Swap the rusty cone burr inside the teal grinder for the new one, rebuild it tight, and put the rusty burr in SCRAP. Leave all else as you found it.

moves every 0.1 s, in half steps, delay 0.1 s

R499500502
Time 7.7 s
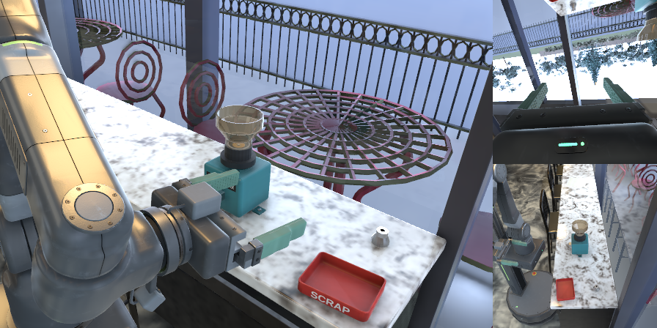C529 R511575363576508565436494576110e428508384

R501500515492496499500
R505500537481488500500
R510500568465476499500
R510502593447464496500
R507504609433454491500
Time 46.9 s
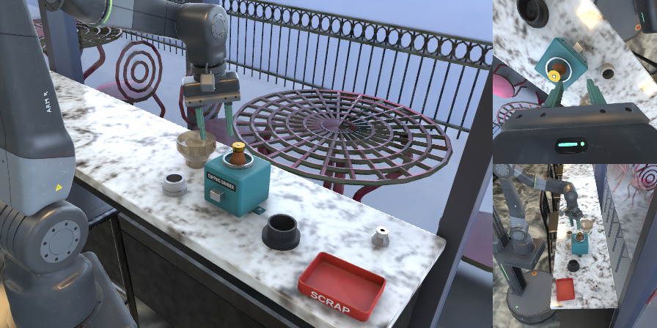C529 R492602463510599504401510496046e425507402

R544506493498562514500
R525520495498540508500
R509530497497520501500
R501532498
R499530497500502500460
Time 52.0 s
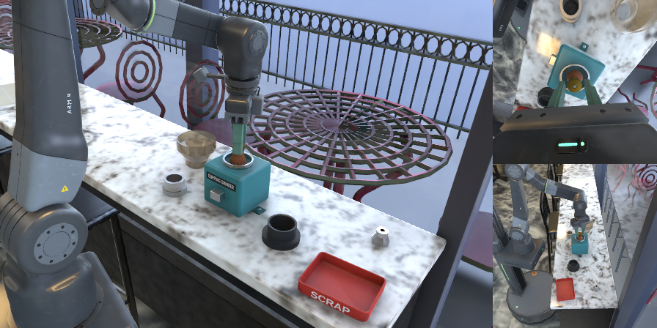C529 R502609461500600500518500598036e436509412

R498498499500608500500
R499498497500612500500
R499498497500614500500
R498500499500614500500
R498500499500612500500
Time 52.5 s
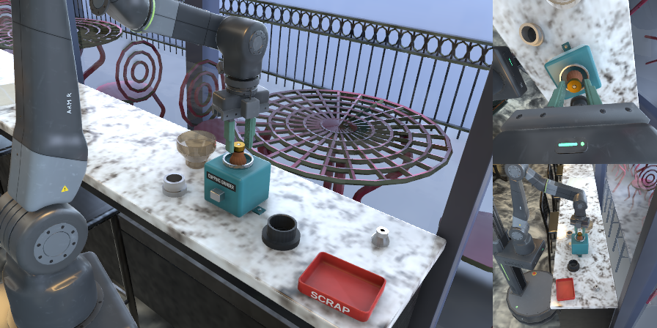C529 R502609461500600500590500544036e436509412

R498500499500612500500
R501498498500614500500
R501498498500614500500
R498500499500614500500
R498500499500612500500
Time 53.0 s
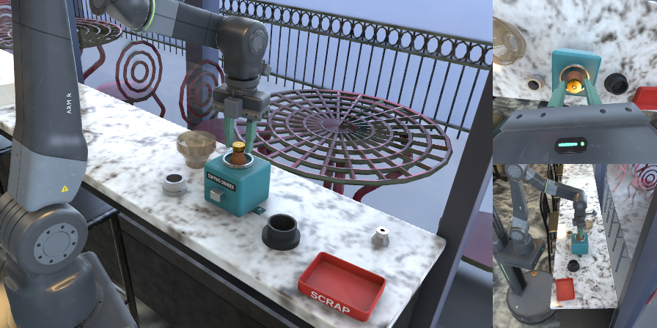C529 R502609461500600500583500445036e436509412

R498500499500612500500
R501498498500614500500
R501498498500614500500
R498500499500612500500
R498500499500612500500
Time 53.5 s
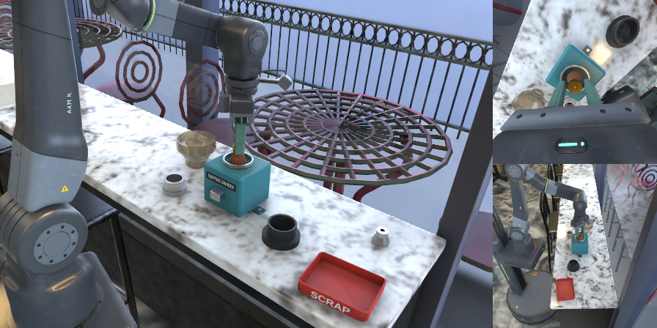C529 R503609461500600500494500400036e436509412

R498500499500614500500
R499498497500614500500
R499498497501612498500
R500498500501612498500
R500500500500606500500
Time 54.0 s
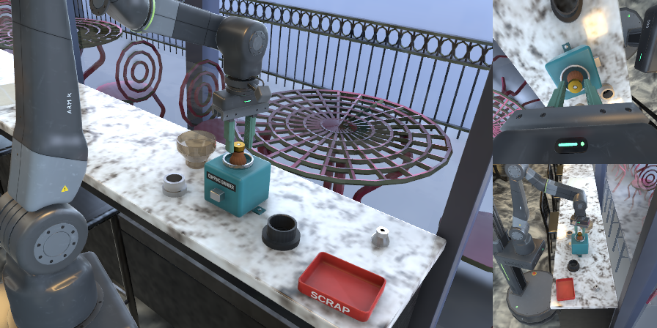C529 R502609461500600500411500455036e436509412

R498500499500568500500
hold
hold
R501500498500500500464
hold
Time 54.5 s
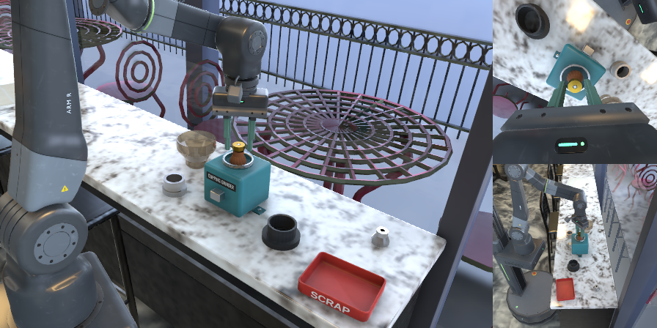C529 R502609461500600500400500504036e436509412

hold
R498498499
hold
hold
hold
hold
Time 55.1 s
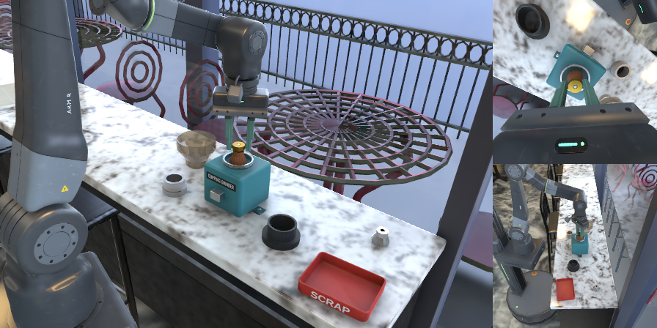C529 R502609461500600500400500504026e436509412

R501500498500492500500
R501500498500454500500
R501500498500412500500
R501498498500390500500
R501498498500386500500
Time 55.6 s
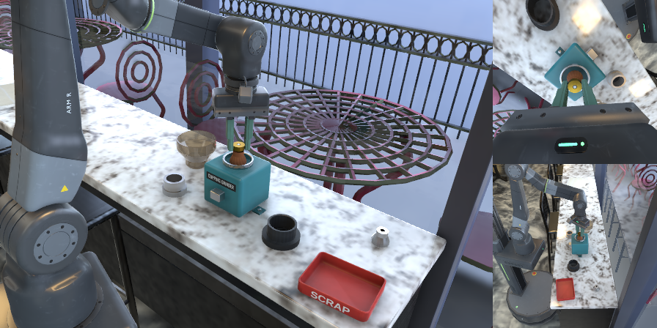C529 R502609461500600500404500472025e436509412

R501498498500386500500
R501498498500386500500
R501498498500386500500
R501500498500386500500
R501500498500386500500
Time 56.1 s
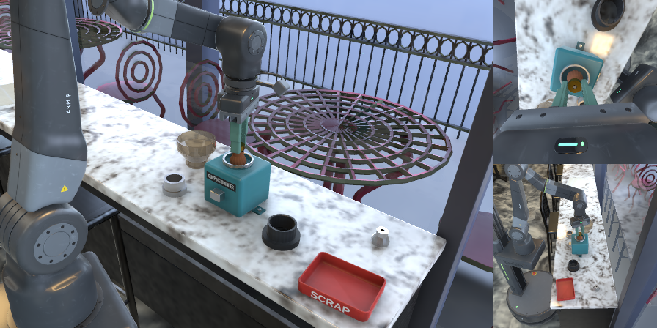C529 R502609461500600500476500403025e435509412

R503500499500386500500
R502500501500388500500
R502500501500388500500
R502498501500386500500
R500498500500386500500
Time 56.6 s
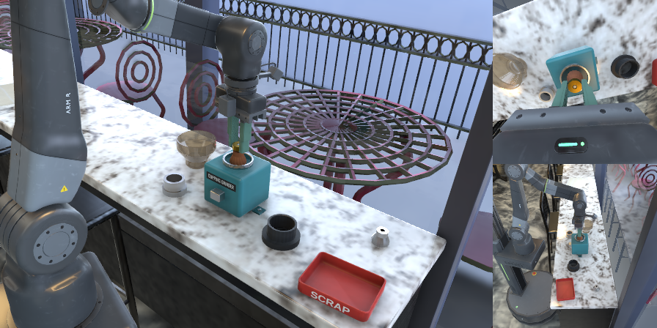C529 R502609461500600500572500431025e436509412

R500498500500386500500
R500498500500386500500
R500498500500388500500
R500498500500388500500
R500498500500386500500
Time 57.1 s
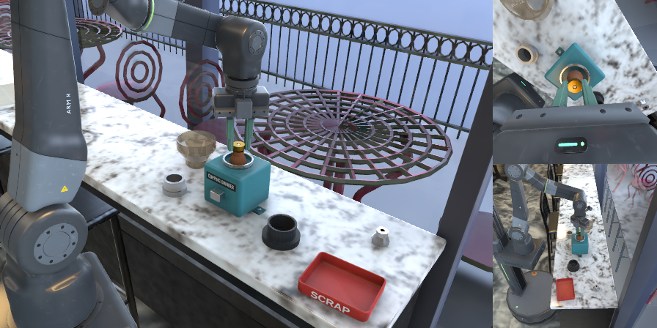C529 R502609461500600500596500528025e435509412

R500500500500386500500
R500500500500388500500
R500500500500388500500
R500500500500386500500
R500500500500394500500
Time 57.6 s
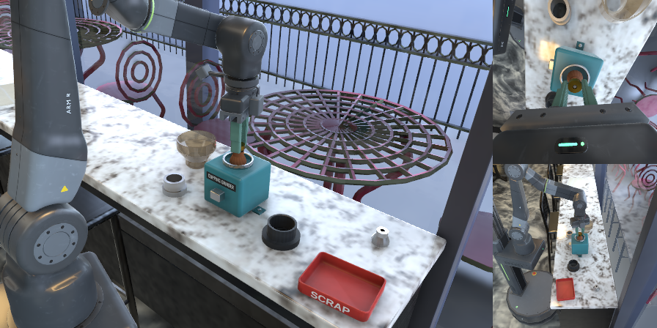C529 R502609461500600500525500597025e436509412

R500500500500432500500
hold
hold
hold
R500500500500500500511
hold
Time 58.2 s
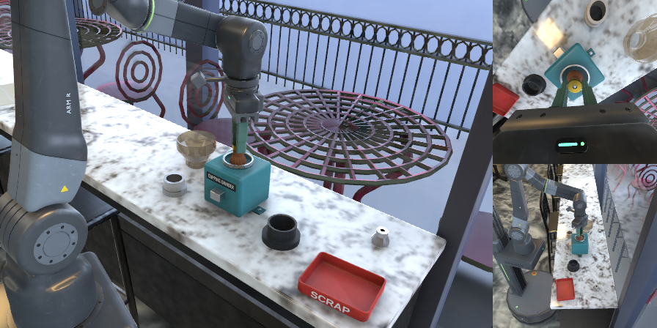C529 R502609461500600500474500597025e436509412

hold
hold
R499498497500526500500
R499498497500570500500
R499498497500600500500
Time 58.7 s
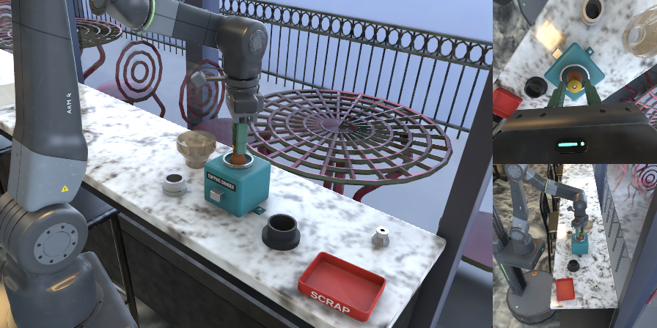C529 R502609461500600500488500599036e436509412

R498500499500610500500
R498500499500614500500
R498500499500614500500
R501498498500614500500
R501498498500612500500
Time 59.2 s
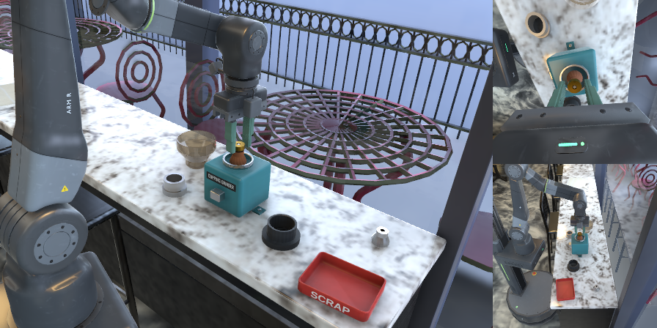C529 R502609461500600500579500562036e436509412

R499500497500612500500
R498500499500614500500
R498498499500614500500
R500498500500612500500
R500500500500612500500
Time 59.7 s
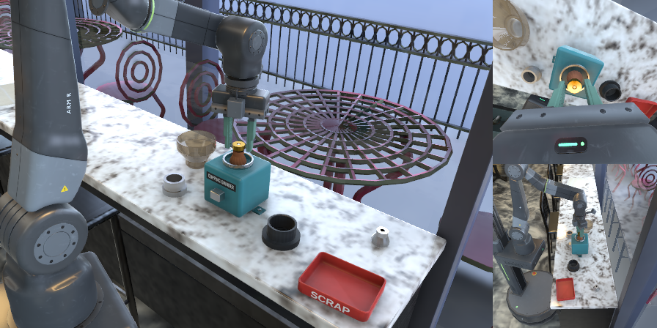C529 R502609461500600500593500463036e435509412

R498500499500614500500
R499500497500614500500
R499498497500612500500
R499498497500612500500
R498500499500614500500
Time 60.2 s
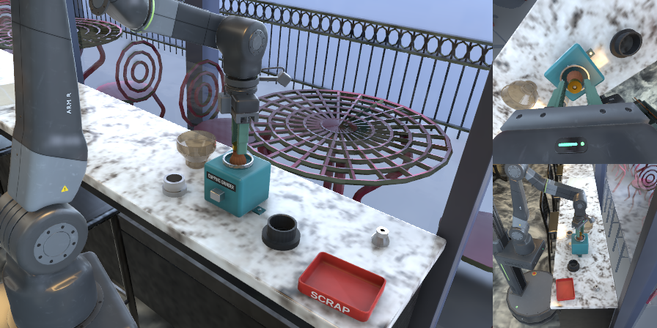C529 R502609461500600500515500401036e436509412

R500500500500614500500
R500500500500612500500
R499498497500612500500
R499498497501614498500
R498500499501588498500
